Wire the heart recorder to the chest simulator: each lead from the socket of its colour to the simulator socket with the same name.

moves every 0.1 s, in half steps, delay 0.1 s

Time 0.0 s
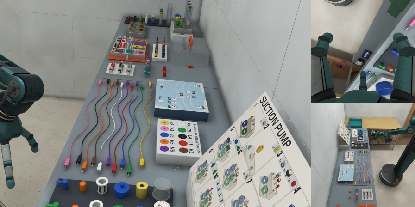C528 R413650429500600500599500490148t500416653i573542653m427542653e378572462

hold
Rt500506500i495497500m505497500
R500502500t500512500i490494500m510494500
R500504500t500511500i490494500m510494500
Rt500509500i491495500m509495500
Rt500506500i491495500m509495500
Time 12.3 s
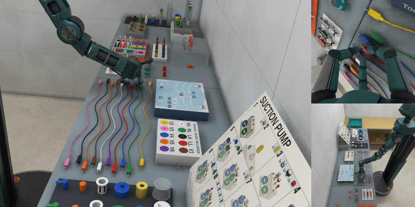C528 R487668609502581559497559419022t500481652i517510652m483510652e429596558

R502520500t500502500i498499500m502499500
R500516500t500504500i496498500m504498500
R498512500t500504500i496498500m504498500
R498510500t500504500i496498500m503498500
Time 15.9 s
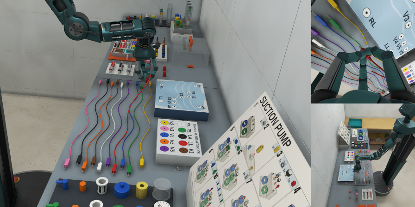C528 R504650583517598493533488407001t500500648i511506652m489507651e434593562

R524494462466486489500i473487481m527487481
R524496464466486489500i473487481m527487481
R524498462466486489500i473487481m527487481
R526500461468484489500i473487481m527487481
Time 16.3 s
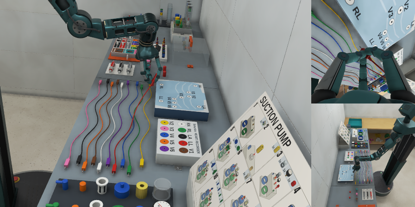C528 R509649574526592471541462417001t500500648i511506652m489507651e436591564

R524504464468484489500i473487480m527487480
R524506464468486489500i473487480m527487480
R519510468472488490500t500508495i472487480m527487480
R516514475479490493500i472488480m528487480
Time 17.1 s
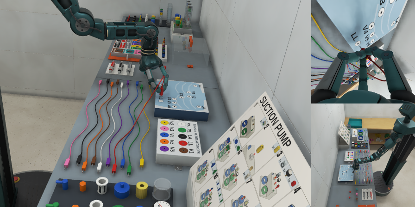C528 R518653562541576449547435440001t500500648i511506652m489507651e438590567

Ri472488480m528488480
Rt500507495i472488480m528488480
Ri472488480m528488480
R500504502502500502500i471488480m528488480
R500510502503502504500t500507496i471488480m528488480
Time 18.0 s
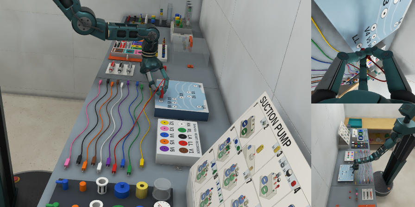C528 R518655562539577449547436439001t500500648i511506651m489506651e440589567

R500508500t500506496i471489479m529488479
R500508500t500506497i471489479m529488479
R500506500i471489479m529488479
Ri471489479m529488479
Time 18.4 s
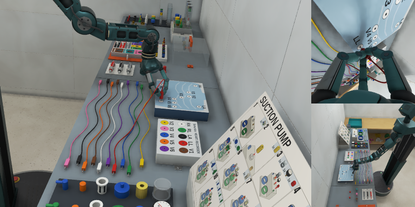C528 R518657561539577449547436439001t500500648i511506651m489506651e440588567

Ri471489479m530488479
Rt500505497i470489479m530488479
Ri470489479m530489479
R500510500i470489479m529489479
R500514498i471489479m529489479
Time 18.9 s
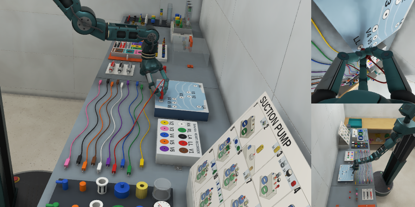C528 R518657562540577449547436439001t500500648i511506651m489506651e440588567

R500516498i470489479m530489479
R502516498t500504498i471489479m529489479
R500520498i470489479m530489479
R500522498i470489478m529489479
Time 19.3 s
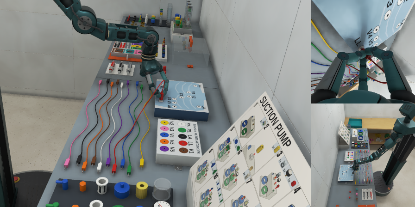C528 R518658562540576449546435439000t500500648i511506651m489506651e441588567

R499526496i470489478m529490480
R501530496t500511493i475486483m524486483
hold
hold
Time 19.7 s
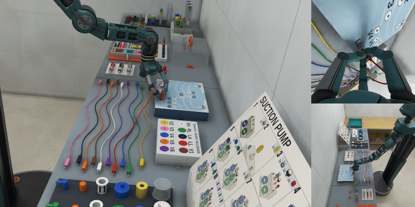C528 R518659562540576449546435439002t500502647i511506651m489507651e441587567

hold
R501516492
R501512492
R501514492
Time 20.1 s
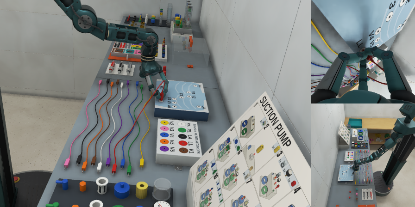C528 R518659562540576449546435439003t500503646i511506651m489507651e441587567

R501518492
R501522492
R501524492
hold
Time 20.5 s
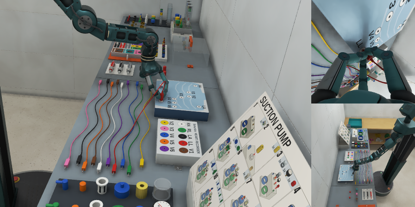C528 R518660562540576449546435439003t500504646i511506651m489507651e441587567

Rt500507495i475486482
hold
hold
R501512494
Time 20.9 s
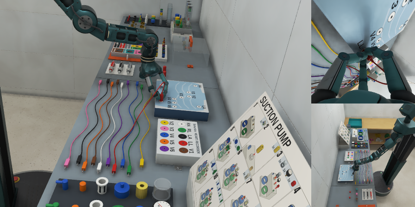C528 R518661562540576449546435439003t500504645i511506651m489507651e441587567

R501508496t500505497i481489488m519489488
R500504500t500502499i493496497m507496497
R500500500t500499500i501500500m499500500
R500500500
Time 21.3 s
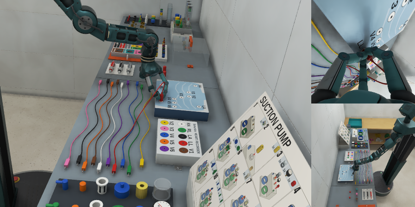C528 R518660562540576449546436439004t500504646i511507652m488507651e441588567

R500500500t500498500i501501499m499500499
R500498500t500497500i501501499m499501499
Rt500491502i504502500m496503500
R498496502t500485505i505503501m494503501
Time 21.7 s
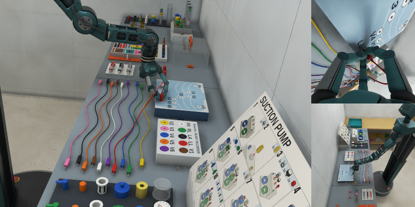C528 R517660562539577449547436439006t500502646i514508651m486508651e441588567

R495492507t500486505i503502501m496502501
R488484514t500488504i502501501m497501501
R483476517498498502500t500493502i500500501m500500501
R476464516497490507500t500495501i499500500m501499500
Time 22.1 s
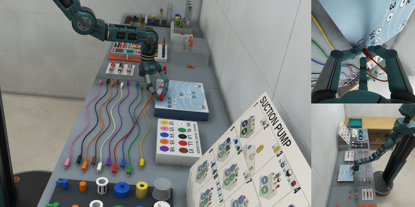C528 R516658563539577449547436439021t500485651i518510652m481511652e439589568

R476454512494482513500m502499500
R474450502493476519500
R478446489489472520500
R479448473479470510500
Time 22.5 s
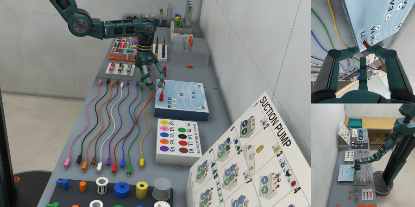C528 R511649566539579452559439448023t500481652i517510653m483510652e435591568

R478450463469470497500
R479456461462470490500
R483464460458470493500
R488474463458466501500
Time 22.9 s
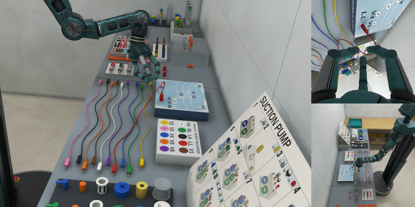C528 R507638559549569447569432475023t500480652i517510652m483510652e428596567

R492478467461464508500
R495482468466460514500
R494482466471458519500
R494480463473458523500
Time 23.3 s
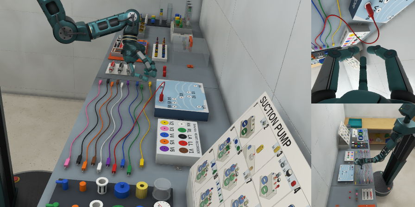C528 R505633552562556445573433514023t500480652i517510652m483510652e421599566

R495478456474460525500
R495478448472466529500
R496476442471472533500
R498476438472476539500
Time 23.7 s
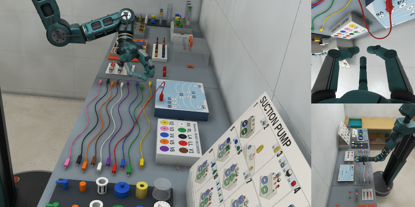C528 R504628542566558452575453547023t500480652i517510652m483510652e417601563

R500476437475480543500
R499478433480482548500
R498480429488484551500
R499482433494486552500
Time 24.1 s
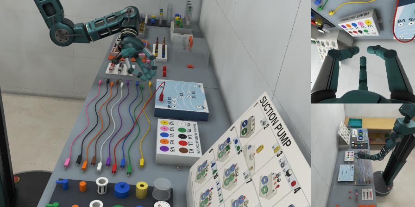C528 R504623528554568451575487565023t500480652i517510652m483510652e422599560

R501484435497488553500
R502484429499492553500
R503486420496492551500
R502488416491482546500
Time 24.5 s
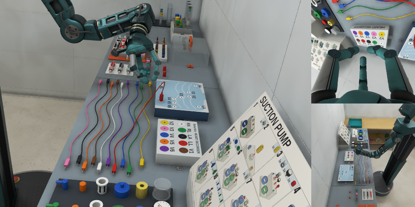C528 R503620514529584453568517571023t500480652i517510652m483510652e435593555

R500490417488468538500
R499494419487460533500
R497496419485458531500
R497500421485456531500
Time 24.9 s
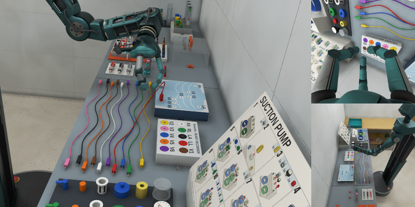C528 R503618495512586451544540580023t500480652i517510652m483510652e440589548

R500504425486458529500
R501506433488462526500
R501508443487466522500
R500510453489470518500
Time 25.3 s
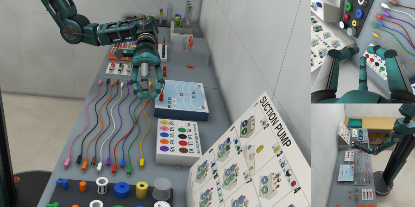C528 R502618479509584446509554584023t500480652i517510652m483510652e436590543

R500510464492476513500
R499512470495486509500
R498514476
R500508486
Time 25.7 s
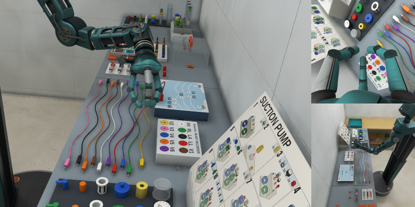C528 R502620470509581443488558580023t500480652i517510652m483510652e434592540

R501502496
R500500500500500500500
hold
hold
R500506500e500508500
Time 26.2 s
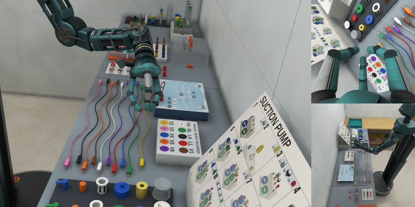C528 R502622469509581442487558580023t500480652i517510652m483510652e434591539

R500516500e500518500
R500528500e500530500
R500538502e500538500
R500548502e498544500
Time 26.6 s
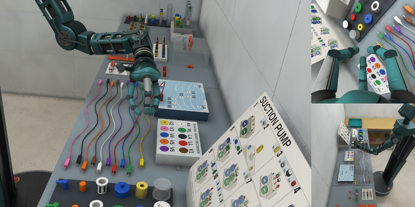C528 R502626468509581442487558580023t500480652i517510652m483510652e434595539

R500554500e498544500
R500548500e498542500
R500542500e500542500
R500544500e500544500
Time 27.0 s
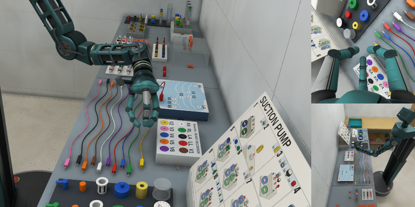C528 R502637469509581442487558580023t500480652i517510652m483510652e434604540

R500546500e500544500
R500540500e500542500
R500538500e500542500
R500540500e500542500
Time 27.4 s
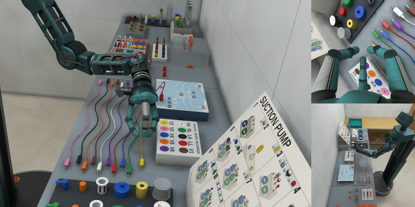C528 R502646469509581442487558580023t500480652i517510652m483510652e434613540

R500542500e500542500
R500544500e500542500
R500540500e500542500
R500540500e500542500
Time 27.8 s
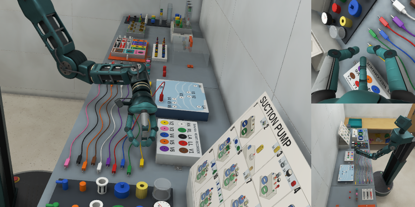C528 R502655469509581442487558580023t500480652i517510652m483510652e434622539

R500540500e500542500
R500542500e500542500
R500536500e500542500
R500526500e500538500
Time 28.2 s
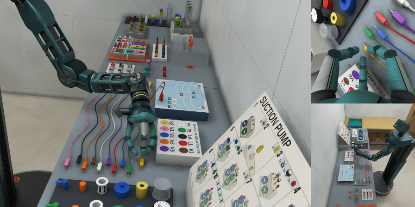C528 R502664469509581442487558580023t500480652i517510652m483510652e434631539

R500512500e500522500
hold
hold
hold
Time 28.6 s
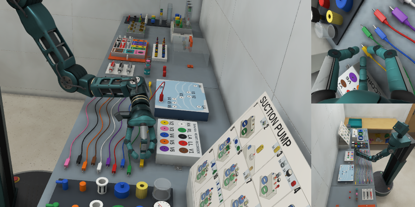C528 R502666468509581442487558580023t500480652i517510652m483510652e434636539

hold
R502512500
R502520500500498500500
R502522500
R500522500t500502501i498499500m502499500
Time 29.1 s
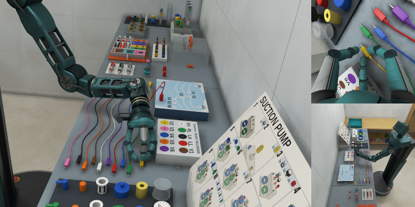C528 R503668468509581442487558580023t500480652i517510652m483510652e434636539

R500518500t500504501i496497500m504498500
R500514500t500504500m504498500
R500514500500500500500t500506500i497498501m503498501
Rt500506500i501501501m499501501
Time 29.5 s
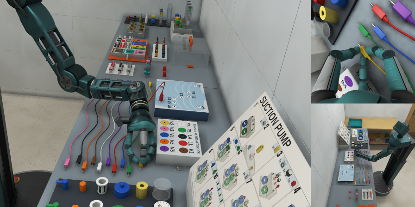C528 R503671468510581442487559580015t500484653i513508652m487508652e434636539

R500514498t500505500
Rt500506500i502501500m498501500
Rt500506500
Rt500504497i495497498m505497498
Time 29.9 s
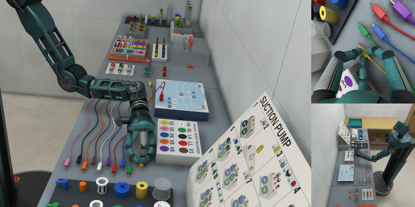C528 R503671468510581442487559580010t500490653i513508652m487508652e434636539

R498510500t500505496i493496497m507496497
R498502500
R498490500
R500478500i493496497m507496497
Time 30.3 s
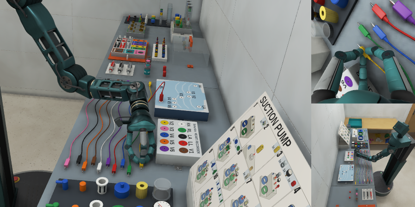C528 R503671468509581442487559580008t500493651i512507652m488507652e433637540

R500470500i491495496m509495496
R500470500t500502499i490494495m510494495
R500480500t500503499i489494494m511494494
Rt500504498i488493493m512493493
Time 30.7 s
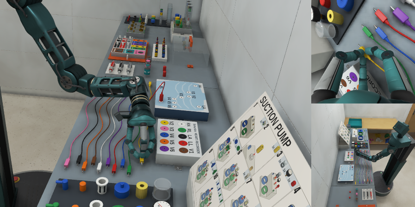C528 R503665468509581442487559580006t500495650i512507652m488507652e434636539

Ri486493492m513493492
Rt500504498i485492491m515492491
R500498500t500504498i484492490m516492491
R501490506504502499500i483491489m517492490
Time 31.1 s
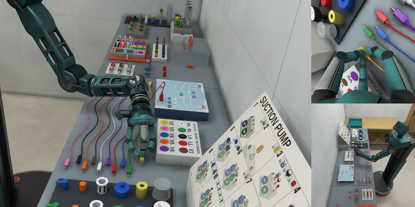C528 R503665468509581442487558580004t500496650i512507652m488507651e434636539

R504480513508502499500t500505497i482491488m518491489
R509474519516504497500i481491488m519491488
R512472522524506498500t500506497i480490487m520490487
R513470530530506497500i479490486m521490486
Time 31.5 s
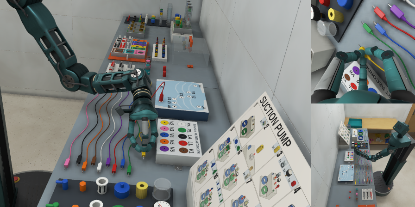C528 R504661471509586449490552585004t500496649i511507651m489507651e436635539

R516470534536508496500t500507496i478489485m522490485
R516472536538510496500i477489484m523489485
R516474538538510498500t500508496i475488483m524489484
R517476540538508496500t500508495i474488482m525488483
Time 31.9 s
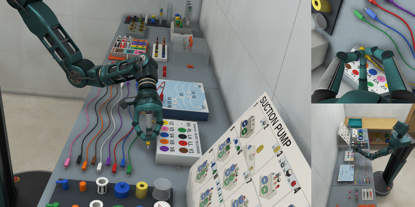C528 R507655479509595472496529596003t500497649i511507651m489506651e443629536

R516478538538508496500i473488481m526488482
R516482538538510496500t500508495i473487480m527488481
R518484538538510496500i473488480m527488481
R516486538538508496500i472488480m527488481
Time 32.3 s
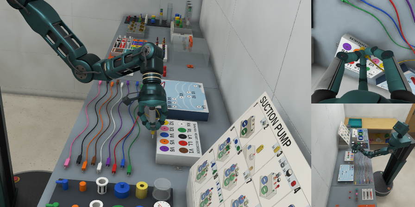C528 R511651489512599498503501600002t500498649i511506651m489506651e449622531

R516488538538508496500i472488480m527488481
R517492540538510496500t500507496i472488480m527489481
R517494540538510496500i472488479m528489480
R517496540540508495500i472488479m528489480
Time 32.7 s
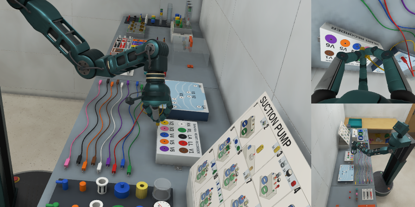C528 R515649498515596525510474596002t500498649i511506651m489506651e452615527

R516498538538508496500i472489479m528489480
R516502538536508496500t500506497i472489480m528489480
R516506538536508496500i472489480m528489480
R514510534532508497500i472489480m528489480
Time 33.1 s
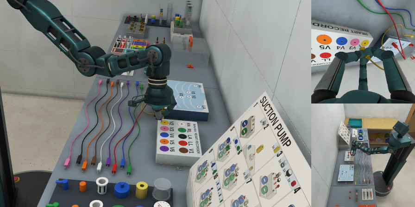C528 R518649507520585549514448584002t500498649i511506651m489506651e454611523

R511514529526506498500i472489480m528489480
R508518521516504497500t500505497i472489479m529489479
R507520517508502499500i471489479m529489479
R504516512i472489480m528490480
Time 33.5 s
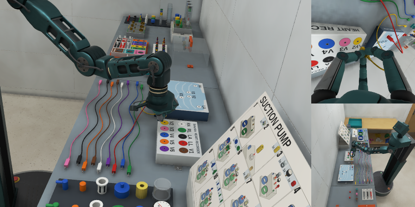C528 R521651513524576561516435574002t500498649i511506651m489506651e453610522

Rt500504498i472490480m528490480
Ri471490479m528490480
Ri471490479m529490480
Ri471490479m529490480
R500504498t500504498i471490479m529490480
R500508498502500500500i471490479m529490480
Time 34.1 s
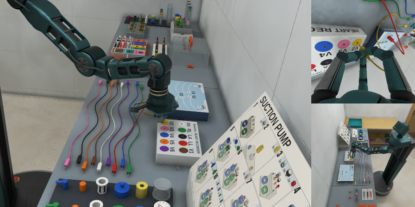C528 R521653514524575562516435574002t500497649i511506651m489506651e453611522

R500510498i471490479m529490480
R500508498i471490478m529490479
R500506500i471490478m529490479
R500508500i471490478m529490479
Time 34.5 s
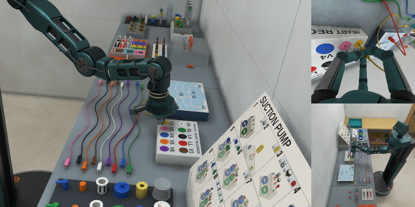C528 R521655514524575562516434573002t500497649i511506651m489506651e453611522

R500510500t500503498i471490478m529490479
R500508500i470490478m529491479
R500506500i470490478m529491479
Ri470490479m529491480
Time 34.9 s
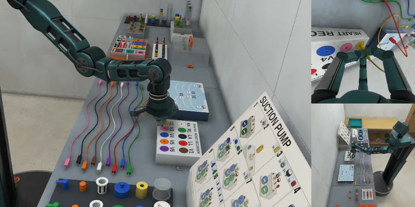C528 R521656514524575562516434573002t500497649i511506651m489506651e453611522

Rt500503499i470490479m529491480
Ri470490478m529491479
Ri470490478m529491479
R500508502i470490478m529491479
R500512502i470490478m530491479
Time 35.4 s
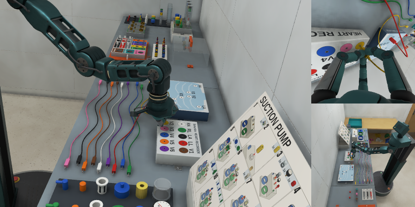C528 R521656514524574562516434573002t500497649i511506651m489506650e453611522

R500516502i470491478m530491479
R502516502i470491478m530491479
R501518504i470491478m530491479
R501522504t500502499i470491478m530491479
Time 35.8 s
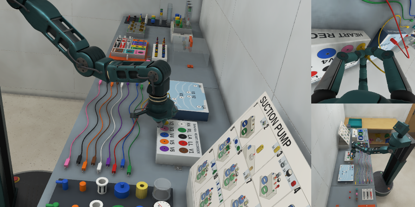C528 R521658514524574562515434573002t500497649i511506650m489506650e453611522

R503524504i470491478m530492479
R503524506i470491478m530492479
R501520504i470491478m530492479
Rt500513491i477486484m523487484
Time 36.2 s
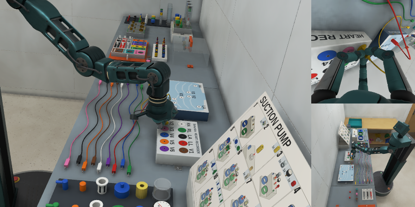C528 R521659514525574562515434573002t500498649i511507650m489506650e453611522

R503520504
Rt500512492
hold
hold
R501512504
